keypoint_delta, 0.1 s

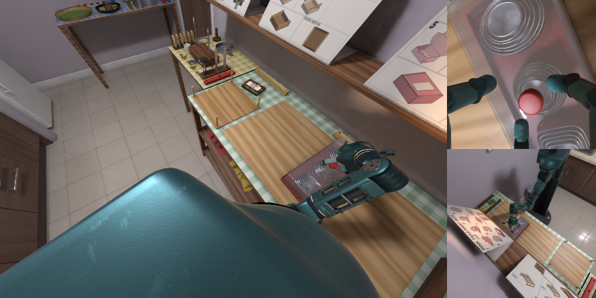R 452 538 267, 15 94 31, -40 34 -85, 64, tips 0 -41 152, 35 20 152, -35 20 152. Base. Head 49 59. Camera 652, 0 85 52, 100 0 0

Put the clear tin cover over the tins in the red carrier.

R500491500502499504498502496t500499500i501500500m498502500 B500500500 E499500
